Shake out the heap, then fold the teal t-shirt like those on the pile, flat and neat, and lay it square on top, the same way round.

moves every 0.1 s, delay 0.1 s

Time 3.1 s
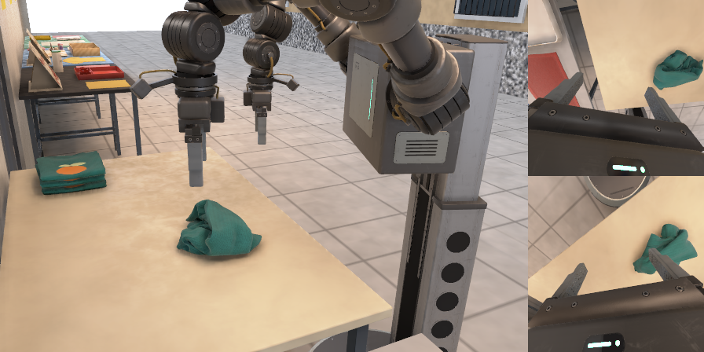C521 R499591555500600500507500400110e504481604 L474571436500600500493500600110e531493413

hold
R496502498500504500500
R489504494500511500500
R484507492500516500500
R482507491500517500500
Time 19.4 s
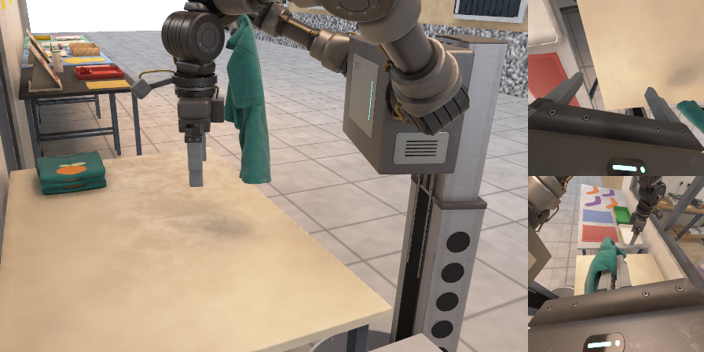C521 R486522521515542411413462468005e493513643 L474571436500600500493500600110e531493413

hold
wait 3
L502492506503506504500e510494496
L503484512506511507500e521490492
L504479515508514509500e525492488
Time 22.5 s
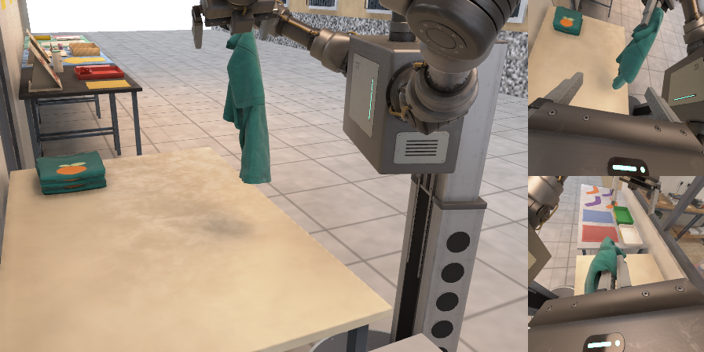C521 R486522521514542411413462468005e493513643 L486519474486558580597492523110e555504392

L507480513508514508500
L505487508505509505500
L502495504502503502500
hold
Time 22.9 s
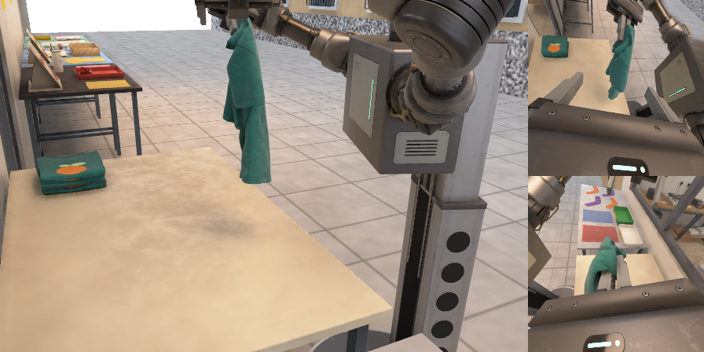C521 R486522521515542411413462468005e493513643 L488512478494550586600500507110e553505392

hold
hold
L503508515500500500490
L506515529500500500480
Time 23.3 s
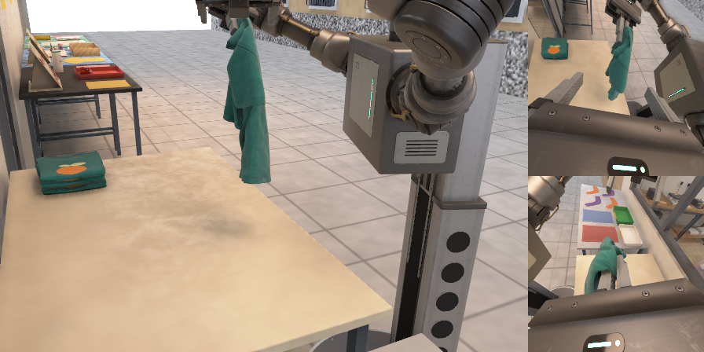C521 R486522521515542411413462468005e493513643 L488513480494550586600500507109e553505392

L508519538
L508519538500500500485
L509520538
L508519536
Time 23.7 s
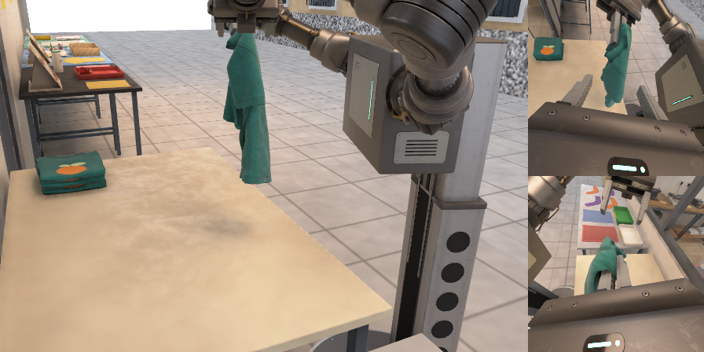C521 R486522521515542411413462468005e493513643 L491521495494550586600500507079e548505394

L504518535e480499510
L500518533e478498512
L498519532
L498517529
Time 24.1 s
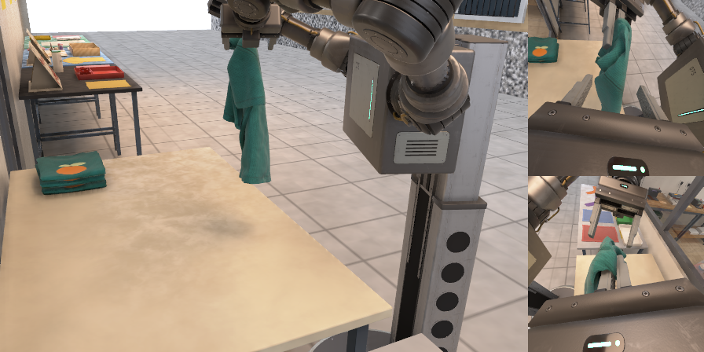C521 R486522521515542411413462468005e493513643 L492529509494550586600500507079e540504399

L499511519
hold
L501500500
hold
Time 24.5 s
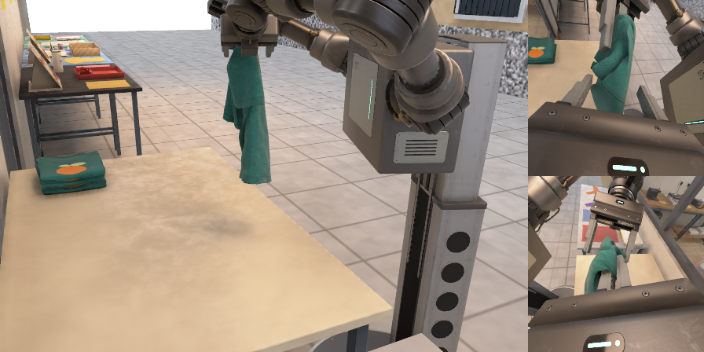C521 R486522521515542411413462468005e493513643 L492532514494550586600500507079e536503401

hold
L500500501500500500460
L500500501500500500460
L500500500500500500460
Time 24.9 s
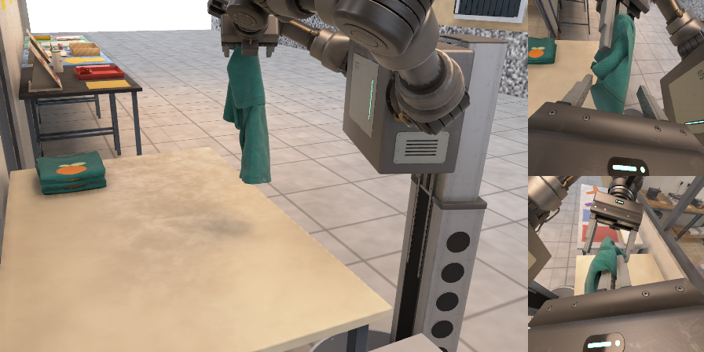C521 R486522521515542411413462468005e493513643 L492532514494550586600500507073e536503401

L501499499500500500460
L501499499500500500460
L500500500500500500490
L500500501500500500490
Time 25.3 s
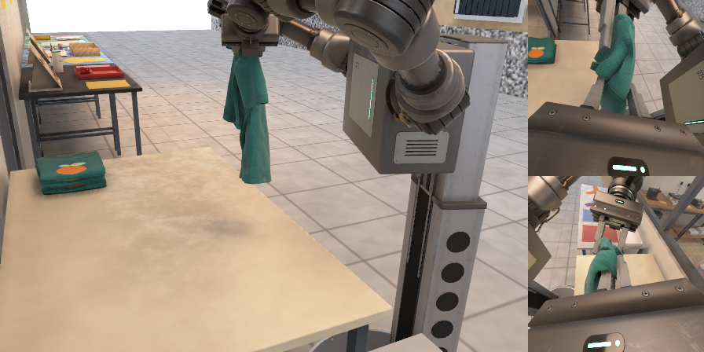C521 R486522521515542411413462468005e493513643 L492531514494550586600500507025e537503401

L500500501500500500490
L500500500500500500490
L500500500500500500490
L500500500500500500491
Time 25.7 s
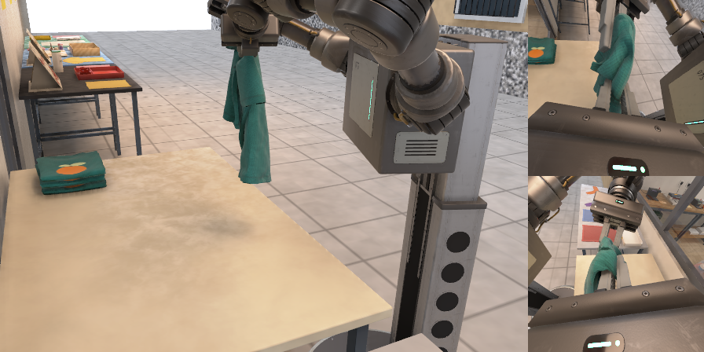C521 R486522521515542411413462468005e493513643 L492532514494550586600500507021e536503401

L501500500500500500490
L501500500500500500490
L500500500500500500494
L500499500500500500494
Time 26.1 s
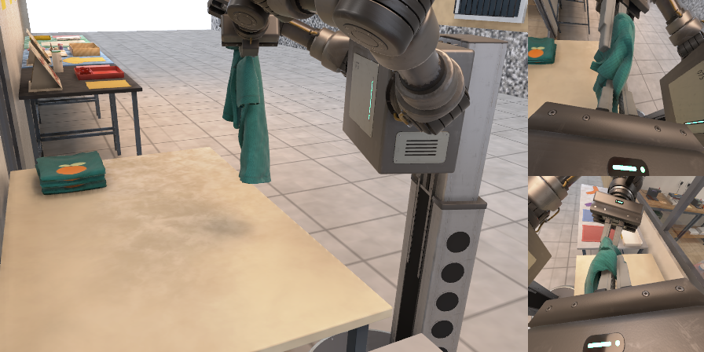C521 R486522521515542411413462468005e493513643 L492532514494550586600500507007e537503401

hold
hold
hold
hold
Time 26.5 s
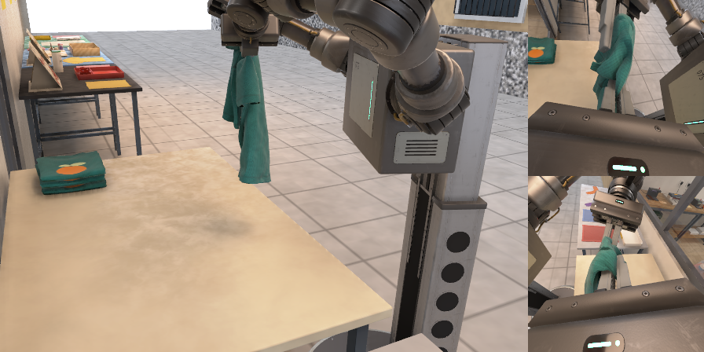C521 R486522521515542411413462468005e493513643 L492531514494550586600500507005e537503401

L500500500500500500490
hold
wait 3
R500500500500500500540
R500500500500500500540
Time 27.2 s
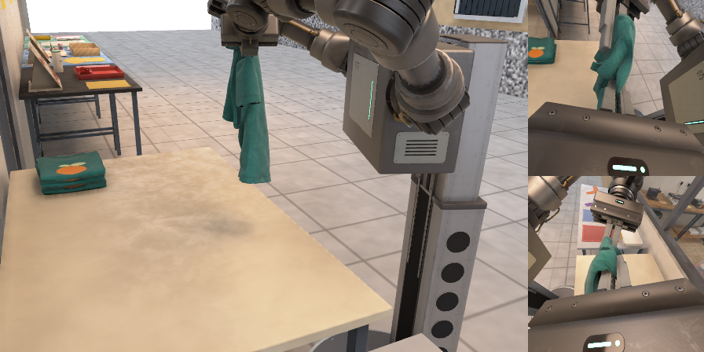C521 R486522521515542411413462468005e493513643 L492531514494550586600500507005e536503401

R500500500500500500540
R501500500500500500527
hold
hold
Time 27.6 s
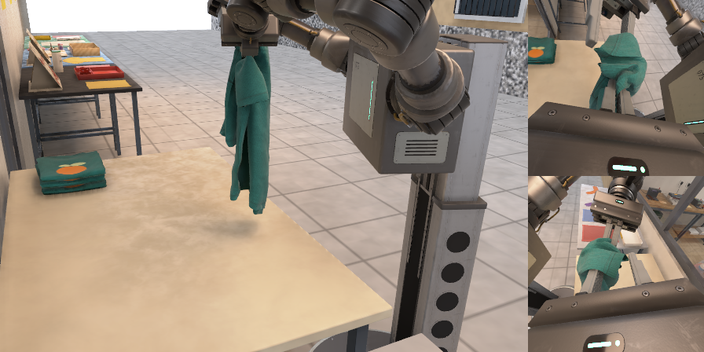C521 R486522521515542411413462468050e493513643 L492532514494550586600500507005e536503401

hold
hold
R497498515500500500507 L499498499
R495496529500500500514 L497496498
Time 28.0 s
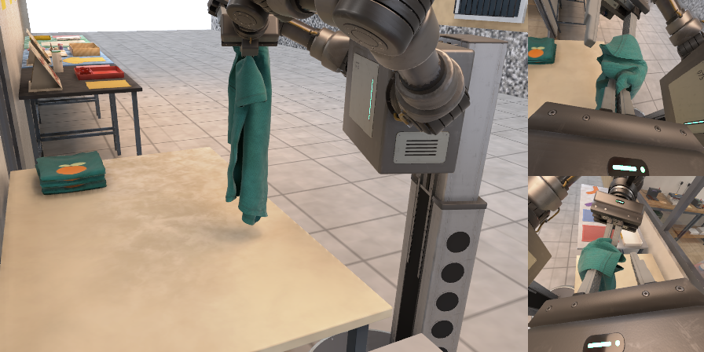C521 R486522521515542411413462468056e494514644 L492531514494550586600500507005e537503401

R494495538 L496495498
R495496538499500500506 L496494499
R495496537 L496494498
R495499534500500499505 L496494497
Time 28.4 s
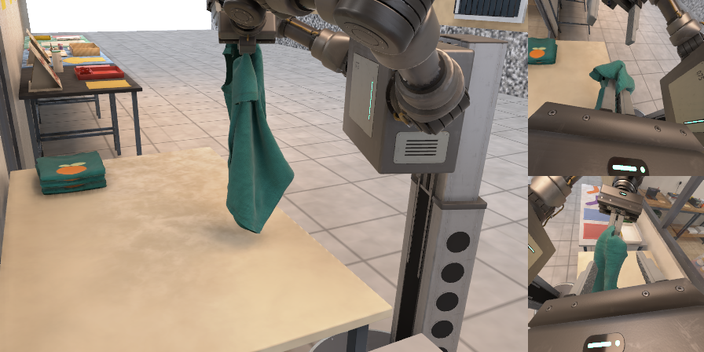C521 R483520536514542410413461468070e500517655 L490529513494550586600500507005e537502401

R496510526500503494500 L495491497
R498524517500507489505 L494487499
R498532513499509486500 L493485500
R498534513498509485505 L492484501
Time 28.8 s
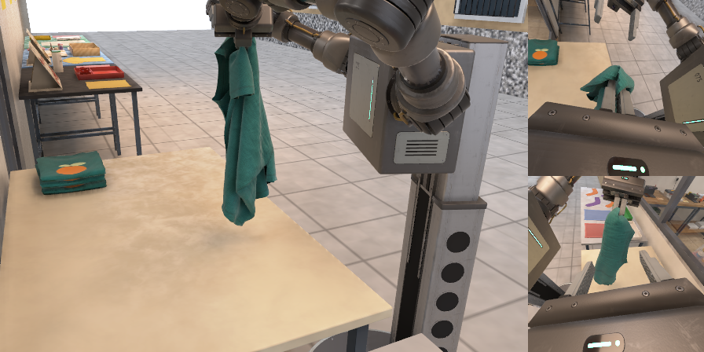C521 R482526546513540409408470474080e504524664 L488525512494550586600500507005e537501403

R498533512498509486500e510523517 L493484500
R498533511499509486505 L493484499
R498532511499508486500 L493484499
R499531511499508486500 L493485499
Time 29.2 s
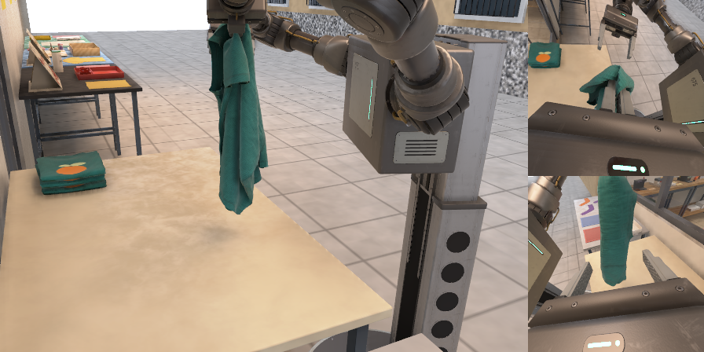C521 R481539551509536407401489487090e507534670 L485519512494550586600500507005e536498405

R499520508499505491500 L495491500
hold
R500501500
R501500498500500500500
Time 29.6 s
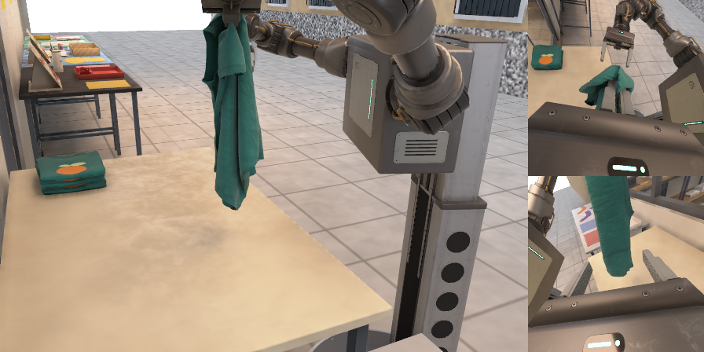C521 R480546554507534406400500493090e509538673 L483516512494550586600500507005e536497406

hold
R500499500
L500499501
hold
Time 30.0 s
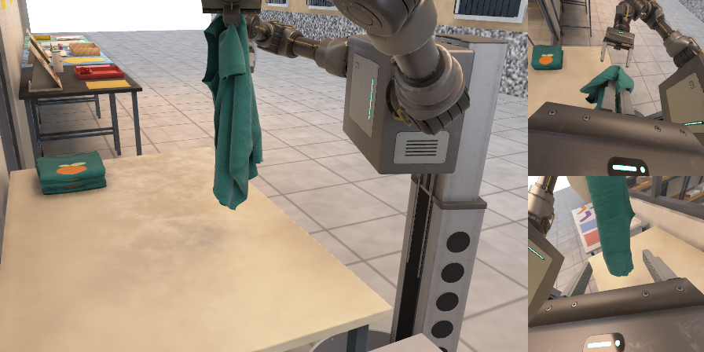C521 R480546553507534406400500493090e509538672 L483516512494550586600500507005e536497406

R500499500
hold
R500499501
hold
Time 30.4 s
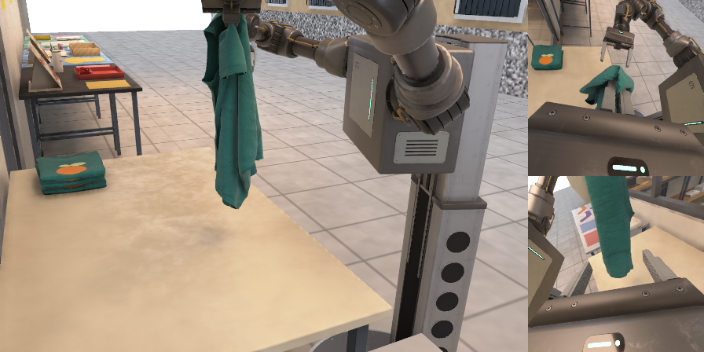C521 R480546553507534406400500492090e509538673 L483516512494550586600500507005e536497406

hold
hold
hold
hold
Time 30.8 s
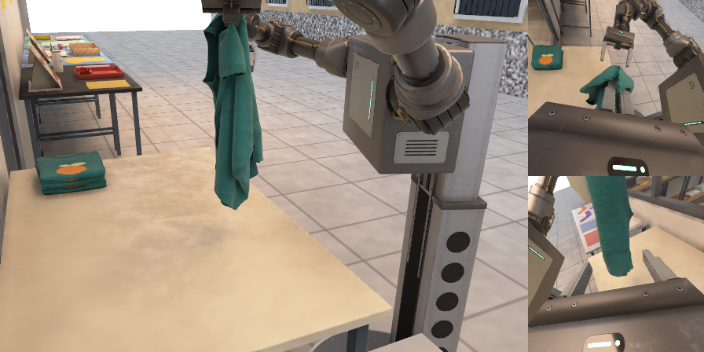C521 R480546553507534406400500493090e509538673 L483516512494550586600500507005e536497406

hold
hold
hold
hold
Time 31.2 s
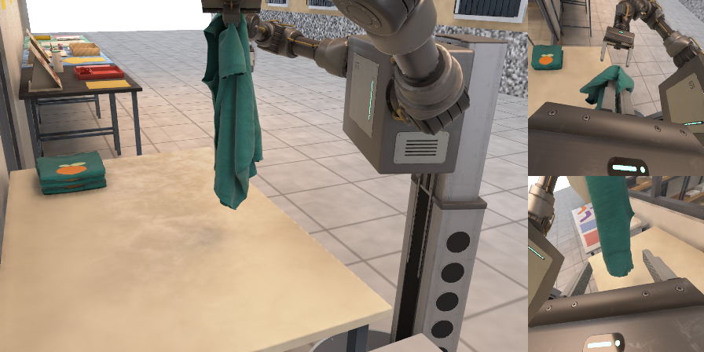C521 R480546553507534406400500493090e509538673 L483516512494550586600500507005e536497406

hold
hold
hold
hold
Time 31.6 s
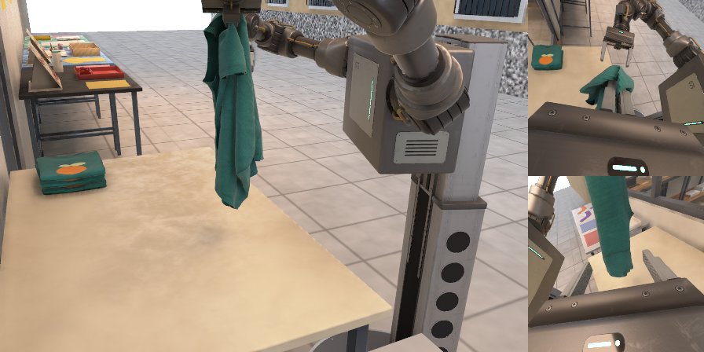C521 R480546553507534406400500493090e509538673 L483516512494550586600500507005e536497406

hold
hold
hold
hold
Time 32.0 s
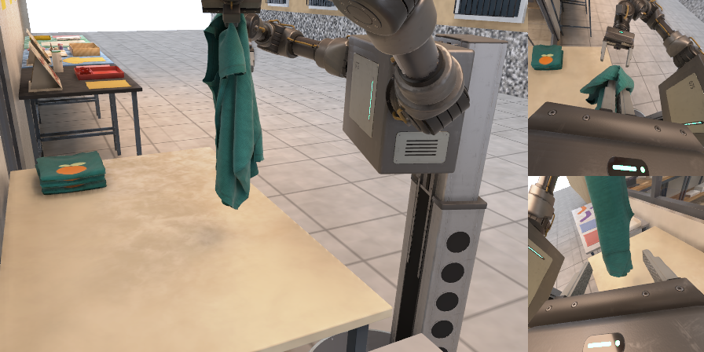C521 R480546553507534406400500493090e509538673 L483516512494550586600500507005e536497406

hold
hold
hold
hold
R500505492500495500500 L503500497500506500500
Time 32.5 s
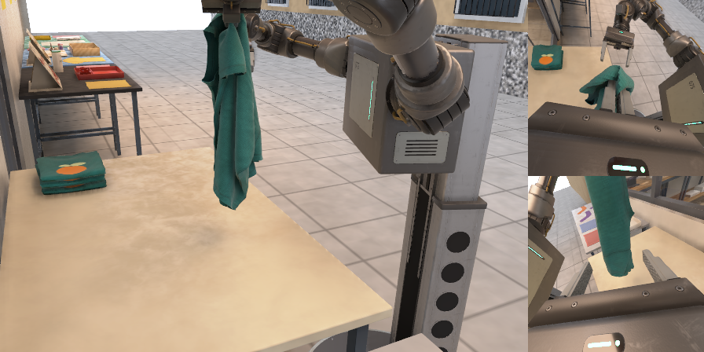C521 R480546553507534406400500493090e509538673 L483516512494550586600500507005e536497406

R499510485499490499496 L505500494500512500500
R498513480499487499500 L504500492500515500500
R497513481499486499494 L503501492500515500500
R499512482499486500500 L505500493501515500500
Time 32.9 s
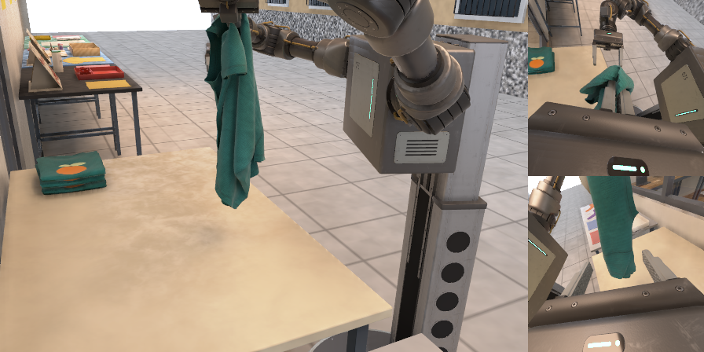C521 R480550548520533408402501479084e501540665 L485516509507550586600500492005e533498407

R500512483499487500500 L506500493501515500500
R500512482499487499500 L506499492500515500500
R499512482499487499496 L505500492500515500500
R499512482499486499500 L505500492500515500500
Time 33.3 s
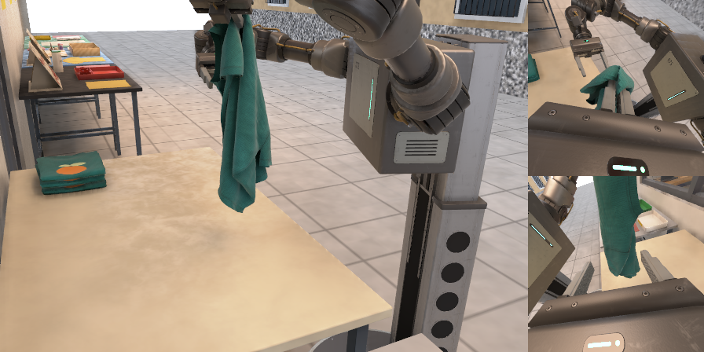C521 R479555540538531413408501460080e493541654 L487516506525550583596500471005e529499409

R499512482499487499500 L505500491500515500500
R499512483499487500500 L505500491500515500500
R499512483499487500496 L505500492500515500500
R499512483499486499500 L505500492500515500500
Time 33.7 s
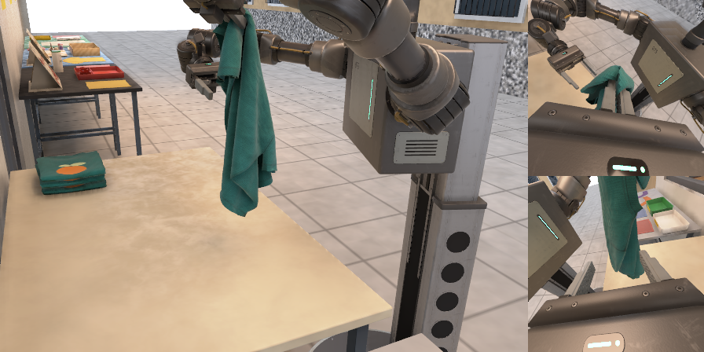C521 R479560533554530421417501444076e486541641 L489516503542550576588500452005e525499413

R499512483499487499500 L505499491500515500500
R498512483499487500500 L505500491500515500500
R499511483499487500496 L505500491500515500500
R499512483499486500500 L505500491500515500500
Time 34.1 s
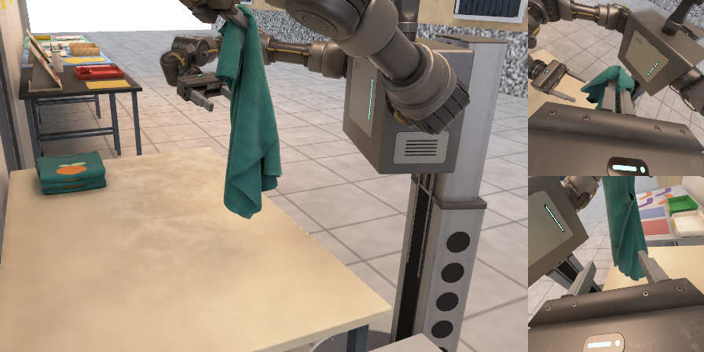C521 R478565526568528433430501429072e480539625 L491516499556550566576500435005e521499417

R498512484499486499500 L505499490500515500500
R498512483499486499500 L505499491500516499500e487504512
R498511484499488499500 L504500491500515499500e482517508
R499508490499492500500 L502501494500509500500e485519503
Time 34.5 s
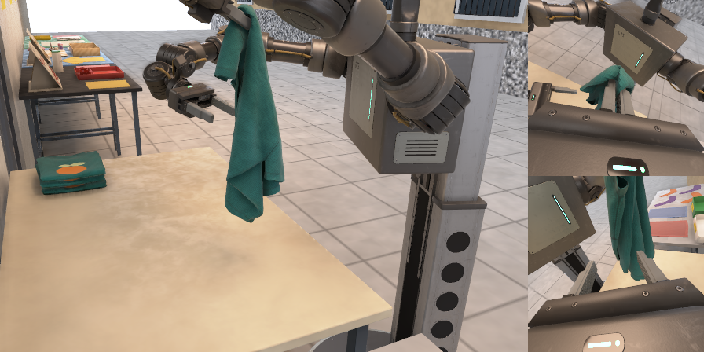C521 R478570520581526447445500416072e478537605 L493516496569550552560500420004e515502421

R500503497500497500497 L500501497500503500500e492512500
R501500500500500500497
hold
hold
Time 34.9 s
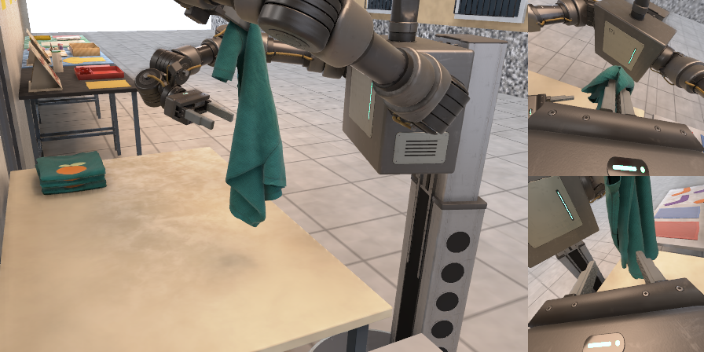C521 R477571518583525451449500414069e478537603 L493516494572550549556500417004e514505421

hold
hold
hold
L501499501
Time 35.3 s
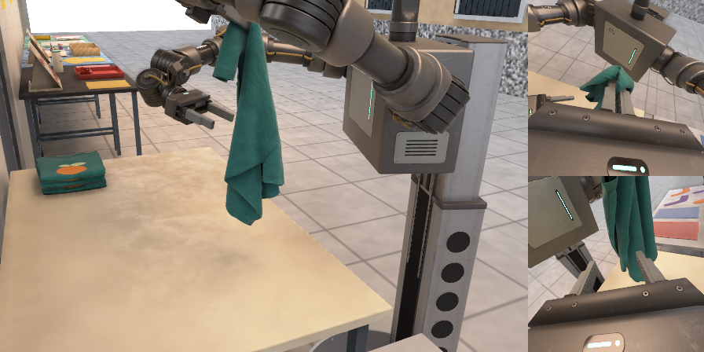C521 R477571518583525450449500414069e477537603 L493516494572550549556500417004e514505421

hold
R501500500 L501499501
hold
hold
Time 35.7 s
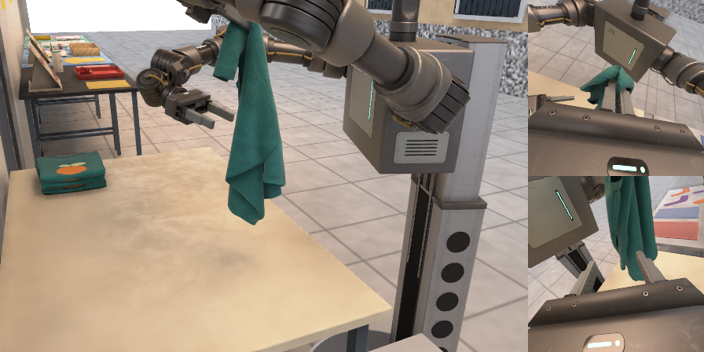C521 R477571518583525450449500414069e478537603 L493516495572550549556500417004e514505421

hold
hold
hold
hold
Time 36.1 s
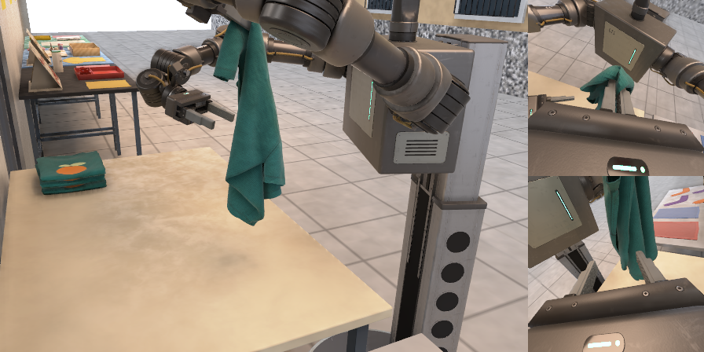C521 R478571518583525450449500414069e477537603 L493516495572550549556500417004e514505421

hold
hold
hold
hold
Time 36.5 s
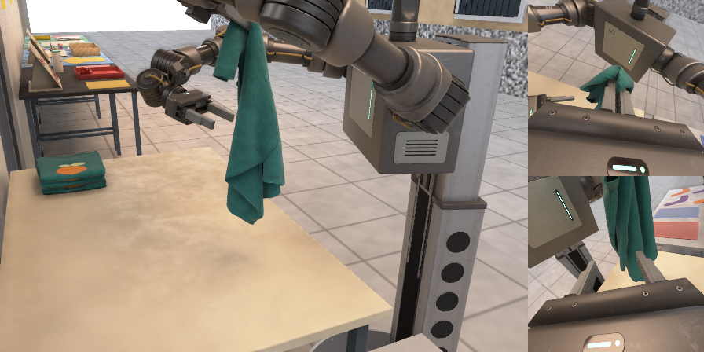C521 R477571518583525450449500414069e477537603 L493516494572550549556500417004e514505421

hold
hold
hold
hold
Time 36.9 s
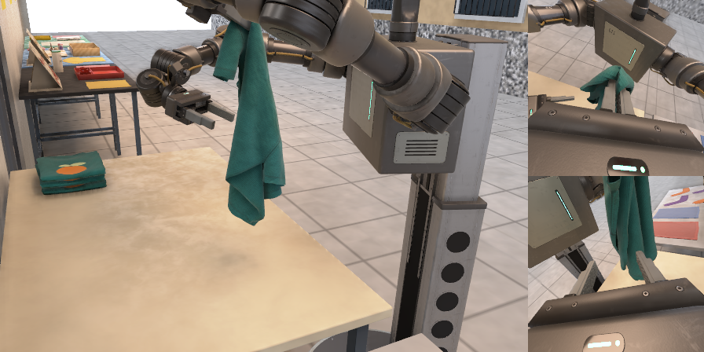C521 R477571518583525450449500414069e477537603 L493516494572550549556500417004e514505421

hold
hold
hold
hold
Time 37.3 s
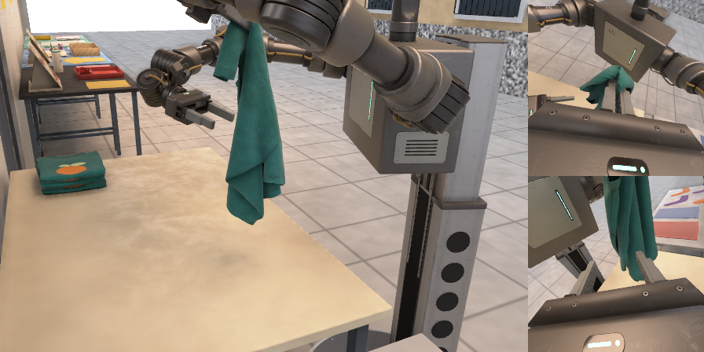C521 R478571518583525450449500414069e477537603 L493516494572550549556500417004e514505421

hold
hold
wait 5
R510500495500500501490
R520500490500500501479
